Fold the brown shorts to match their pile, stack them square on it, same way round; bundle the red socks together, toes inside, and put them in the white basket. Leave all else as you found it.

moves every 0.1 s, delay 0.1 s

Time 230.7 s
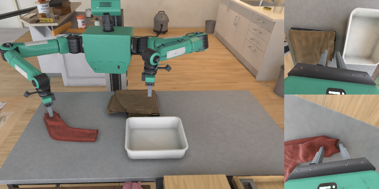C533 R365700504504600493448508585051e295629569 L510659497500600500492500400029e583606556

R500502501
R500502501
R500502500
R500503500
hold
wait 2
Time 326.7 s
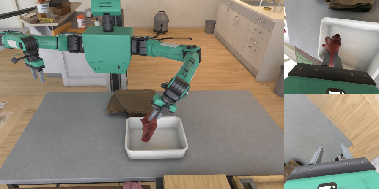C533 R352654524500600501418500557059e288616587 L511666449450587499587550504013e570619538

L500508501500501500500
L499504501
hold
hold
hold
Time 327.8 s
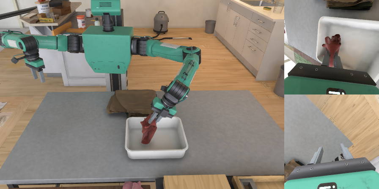C533 R352654524500600501418500557059e288616587 L511670449450587499587550503013e571621538

L492502501
L490504501
L490505501e495498497
L491506501e495500496
L492506501e495503495
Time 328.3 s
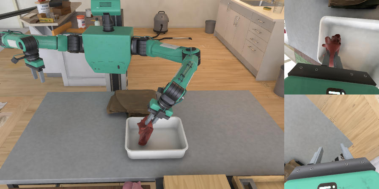C533 R352654524500600501418500557059e288616587 L506672449450586498586550503013e569621537

L494508501e496505496
L496509501e497505497
L497510501e497505497
L497511501
L499511501
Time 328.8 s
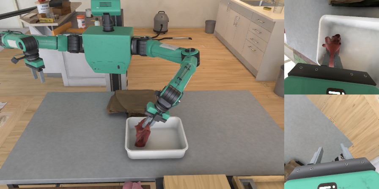C533 R352654524500600501418500557059e288616587 L503677449450586498586550503013e568623536

L500510501
L502510501
L504510501
L507509501
L509509501
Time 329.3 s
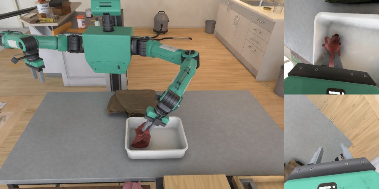C533 R352654524500600501418500557059e288616587 L504683449450586499586550503013e569626535

L510509502
L510509502
L509509501
L509509501
L508508501
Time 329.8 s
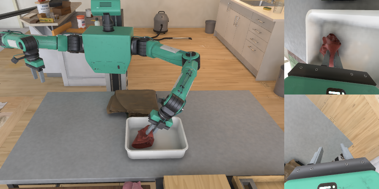C533 R352654524500600501418500557059e288616587 L509688449450586499586550503013e570628536

L508508502
L508508501e500502501
L508507501e500501501
L507506501
L507507501
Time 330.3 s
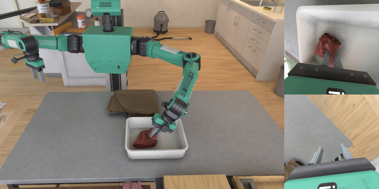C533 R352654524500600501418500557059e288616587 L513693449450586498586550503013e571630537

L507506501
L506504502
L504503502
L503502501
hold
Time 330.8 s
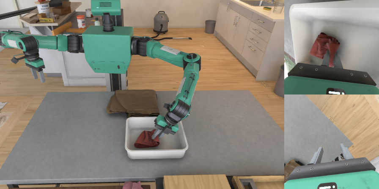C533 R352654524500600501418500557059e288616587 L516696449450586498586550503013e572632538

hold
hold
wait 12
L502500501500500496507
L504501501500500491515
L504500501500500488500
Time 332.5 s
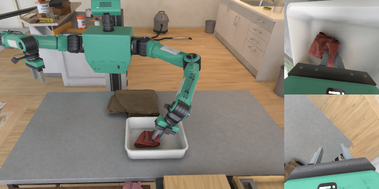C533 R352654524500600501418500557059e288616587 L517696449453588498588547503028e572631538

L504499501500500487509
L504499501500500488500
L505500502501500490509
L506500501501500492500e492491495
L506500501500500493509
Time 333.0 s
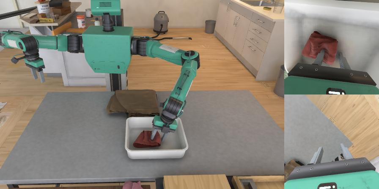C533 R352654524500600501418500557059e288616587 L519697449472596499596528503046e569627536

L506499501500500494500
L506499502500500495508
L506499501500500496500
L505499501500500497500
L503500501500500498500
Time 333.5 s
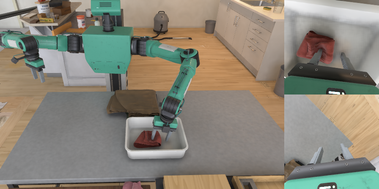C533 R352654524500600501418500557059e288616587 L522697450481598499598519503063e568623535

L502500501
L501500501500500499500
L501499501
L500495501
L500491501500500499503
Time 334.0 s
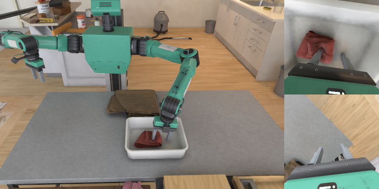C533 R352654524500600501418500557059e288616587 L523697450482598499598518503063e568623535

L500487501
L500483501500501499500
L501478501
L501474501500501499503
L502470502500501498500e497487500
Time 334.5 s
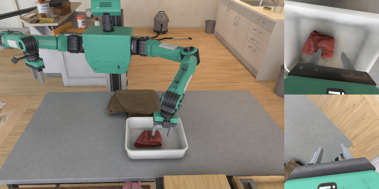C533 R352654524500600501418500557059e288616587 L523688450484599499599516502069e568620535

L502467502e497483502
L503466503500501498500
L505466504500501498503
L507466506500501498500
L508468508500501498500
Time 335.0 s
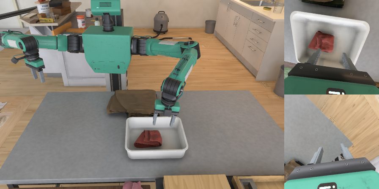C533 R352654524500600501418500557059e288616587 L525673450487599500599513500072e568613537

L510469511500501498500
L511470514500501498504e506488510
L513474517500501498500e508487513
L515477520500501498500
L517481524500501498500
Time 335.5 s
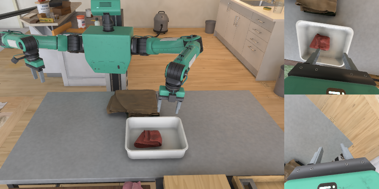C533 R352654524500600501418500557059e288616587 L531657457491600499600509498076e572606543

L517484526500501498503
L517487527
L517490528500501499500
L517493529501502498500
L517495530e516503522
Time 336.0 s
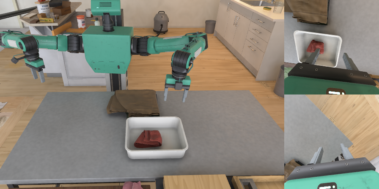C533 R352654524500600501418500557059e288616587 L540650471494600499600506497079e581606555

L516496530500501498500e515502522
L516497530500501498500
L516498530500501498500
L516499530500501498500
L514500528500501498500
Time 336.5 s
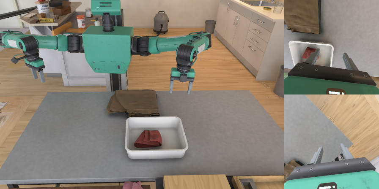C533 R352654524500600501418500557059e288616587 L548649485497600499600503495079e591609568

L512500525
L510500521501501499500
L508500517
L506500513
L504500510500500499500
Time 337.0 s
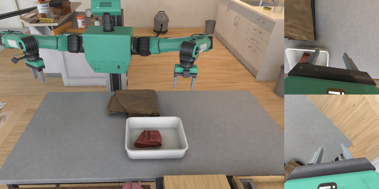C533 R352654524500600501418500557059e288616587 L554649496499600499600501493079e597615578

L502500506
hold
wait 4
L499499502
hold
hold
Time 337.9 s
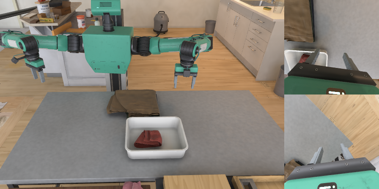C533 R352654524500600501418500557059e288616587 L556649499500600500600500493079e598616580

hold
hold
hold
hold
hold
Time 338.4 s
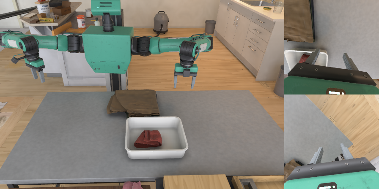C533 R352654524500600501418500557059e288616587 L555649499500600500600500493079e598616580

hold
hold
